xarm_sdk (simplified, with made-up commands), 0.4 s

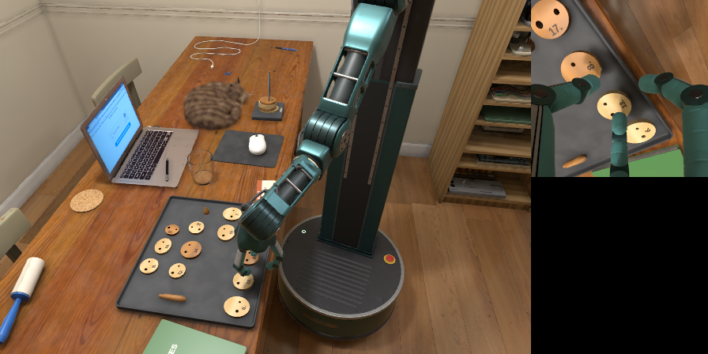R 504 -134 53, 0 0 -100, 77 64 0, 48, tips 0 -32 153, 28 16 152, -28 16 152. Base. Camera 992 125 827, -68 -32 -67, -41 91 -2
arm.set_servo_cartesian([504.0, -133.6, 53.4, 179.9, -0.1, 129.5])
arm.set_gripper_position(278)
arm.move_thumb(0.0, -32.4, 152.7)
arm.move_index(28.1, 16.2, 152.4)
arm.move_middle(-28.2, 16.3, 152.2)
base.move(0.0, 0.0, 0.0)

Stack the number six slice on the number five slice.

arm.set_servo_cartesian([502.8, -133.6, 54.3, 179.8, 0.0, 129.5])
arm.set_gripper_position(280)
arm.move_thumb(0.0, -32.2, 152.7)
arm.move_index(28.1, 16.1, 152.3)
arm.move_middle(-28.4, 16.7, 152.3)
base.move(79.5, 0.0, 0.0)
